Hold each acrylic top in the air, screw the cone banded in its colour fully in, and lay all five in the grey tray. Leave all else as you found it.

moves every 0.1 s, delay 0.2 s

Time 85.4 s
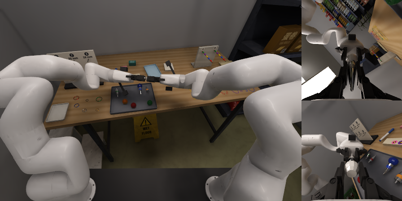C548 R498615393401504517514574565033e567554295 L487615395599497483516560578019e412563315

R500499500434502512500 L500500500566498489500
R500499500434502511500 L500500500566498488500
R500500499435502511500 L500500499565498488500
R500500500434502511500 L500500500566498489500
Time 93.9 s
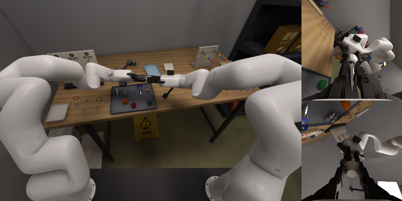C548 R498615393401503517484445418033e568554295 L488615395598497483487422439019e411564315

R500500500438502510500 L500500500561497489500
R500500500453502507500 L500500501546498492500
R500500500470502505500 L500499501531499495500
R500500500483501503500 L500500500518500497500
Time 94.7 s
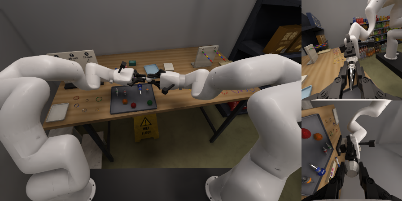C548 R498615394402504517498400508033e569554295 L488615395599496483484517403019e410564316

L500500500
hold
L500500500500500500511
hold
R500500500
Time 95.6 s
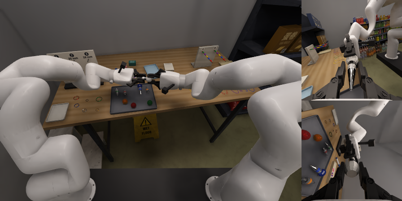C548 R498615394402503517498400509033e570554295 L488615395599496483484517403030e410564315

L501499499515492530500
L500499499515489536500
L499498500514486540500
L499498498513484542500
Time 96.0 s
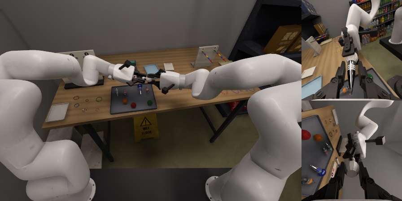C548 R498615394402504517498400509033e569554295 L488615395596529493484529406030e414557305

L499498498512484542500
L499498499511483541500
L501496500511484539500
L503497499510485535500
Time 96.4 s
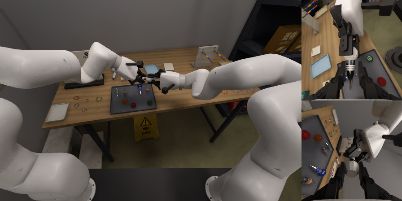C548 R498615394402504517498400509033e569554295 L488615395567573518485536408030e420550285

L502497499508486530500
L501498499506490522500
L500499501504494512500
hold
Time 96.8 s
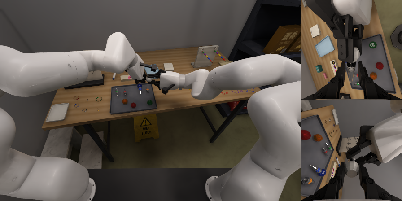C548 R498615394402504517498400509033e569554295 L488614394526590536486541410030e422550279

hold
hold
L500501499499500500470
hold
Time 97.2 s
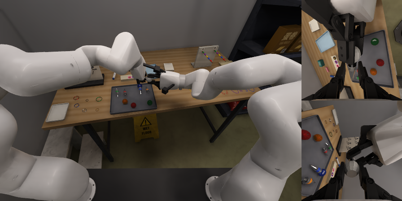C548 R498615394402504517498400509033e569554295 L488614394519590539486542410030e423550280

L500500500500500500500
hold
hold
hold
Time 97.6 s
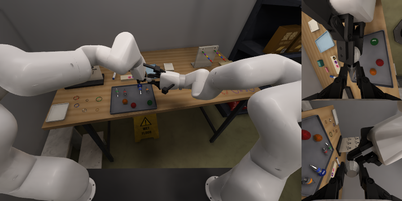C548 R498615394402504517498400509033e569554295 L488614394519590539486542410019e423550280

R500500500499500500514
hold
hold
hold
R504500499 L498500500
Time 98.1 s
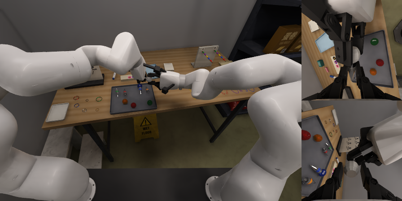C548 R498615394402504517498401510047e570554295 L488614394519590539486542410019e423550280

R510500498 L494500501500499500500
R520500497 L489503503499495499500
R530499495 L487506506498488497500
R536499494513499498500 L486512510495481494500
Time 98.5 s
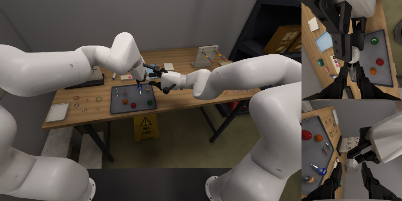C548 R500615393402504517498401510047e570553295 L487614395518590539487542410019e423550280

R538499494535498494500 L487516515490475491500
R529500496553497491500 L487518519487471489500
R516500497560497490500 L487520520485469489500
R504500498562497490500 L488519518486468490500
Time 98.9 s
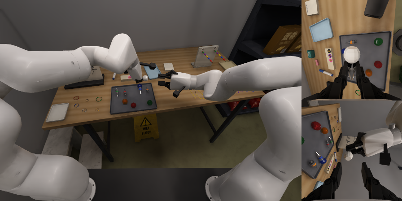C548 R514615391402504517493402482047e574552293 L482619399516592535515533407019e422550283

R500500500562498489500e497500500 L487519517487466492500
R500500501562498489500 L488520514489466494500
R499500500561498489500 L489519512491465496500
R500500500562498490500 L488519511493463497500
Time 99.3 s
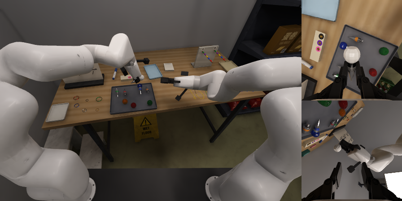C548 R516615390402504517484448416047e575552292 L477626406515596525557512419019e422553294

R500500499562497490500 L487519509496462498500
R500500500562498489500 L488519506499461498500
R500499500562498489500 L488519504501460498500
R499499500562498490500 L488520502503461498500
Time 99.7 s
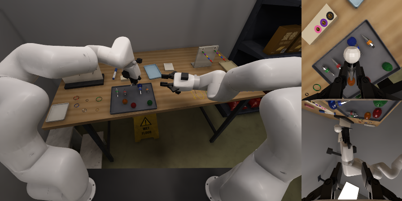C548 R516615390401503517485528405047e575552292 L472634410507597522589503455019e423556301

R500501500562498490500 L488522501506464498500
R500500500561498490500 L491525498506473499500
R500500500561498489500 L495528499503483499500
R501500500562498489500 L498528501501491499500
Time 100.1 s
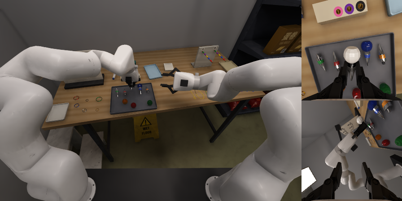C548 R516615391402503517494585448047e575552292 L468641411499596526600501499019e425556302

R500500500562498489500 L499527500
R500500500562498489500e496500500 L500519500
R500500500562498490500 L501511500
R500500500549498492500 L500506500
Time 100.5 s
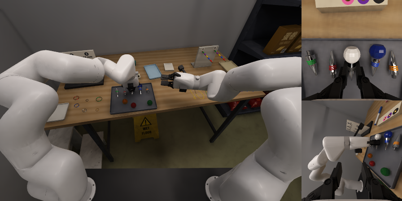C548 R516615390402504517510592537047e575552292 L467652411495596529599500515019e426557304

R500500500527499495500
hold
R500500500
hold
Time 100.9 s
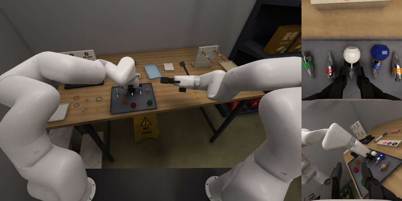C548 R516615391402504517516558580047e574552292 L467655411496596529599500515019e426558305

L500500500500500500526
hold
hold
hold
R500500500501500500500 L500498500
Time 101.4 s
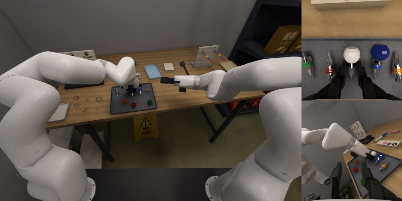C548 R516615390402504517516558580047e574552292 L467655411496596529599500515034e426558305

R500500500507499499500 L500486499
R500500500514499498500 L500473499500499500500
R500500500519499497500 L499462497500495499500
R500500500519499497500 L497466492498489499500
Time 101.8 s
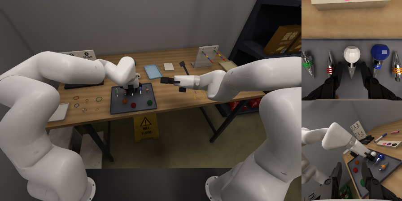C548 R516615390402504517516555582047e574552292 L467654410495596529599500515045e426558305

R500500500512500498500 L494476486497479498500
R500500500505500499500 L493487481497470498500
R500500500501500500500 L491496476496464497500
L490499475496461497500
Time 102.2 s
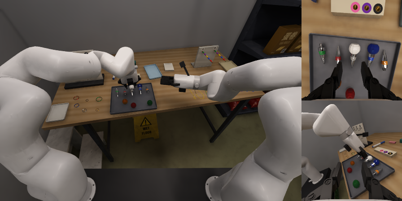C548 R516615390401503517517535592047e574552292 L466641408493596527596499529045e425555299

R500500500 L489500475496461497500
L490501474496461497500
L490501474496461497500
L490501476496462496500
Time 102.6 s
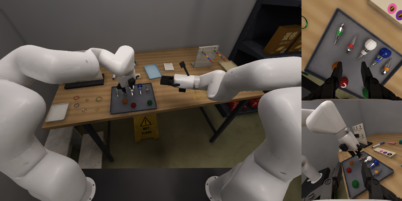C548 R516615390401503517517534592047e574552292 L462640399487598517570497571045e425553295

L493503479497468497500
L494505484497476498500
L497508490498486499500
L498507496
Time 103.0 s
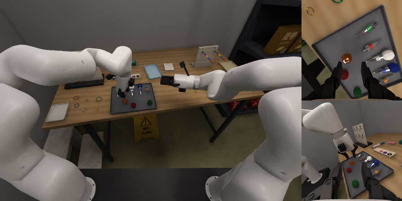C548 R516615390401503517517534592047e574552292 L458640389486599506527498596045e424552292

L499506499499498500500
hold
hold
hold
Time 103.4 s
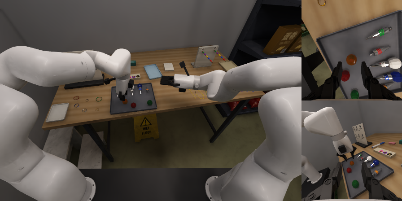C548 R516615390401503517517534592047e574552292 L457643387486599502515500599045e424552291

hold
L500507500500492500500
L500515499500484500500
L500524499500484500500
